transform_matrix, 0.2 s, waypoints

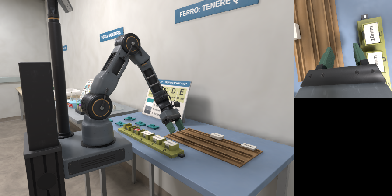R 436 -103 72, 7 -64 -77, -99 -11 0, 54. Base. Camera -182 -823 395, 52 84 -17, 85 -53 -2
matrix: 0.085 -0.994 0.067 0.436 -0.764 -0.108 -0.636 -0.103 0.639 0.003 -0.769 0.072; gripper: 0.054
base: 0.000 0.000 0.000

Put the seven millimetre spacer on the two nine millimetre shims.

matrix: 0.083 -0.994 0.073 0.504 -0.763 -0.111 -0.637 -0.180 0.641 -0.002 -0.767 0.072
base: 0.000 0.000 -0.001
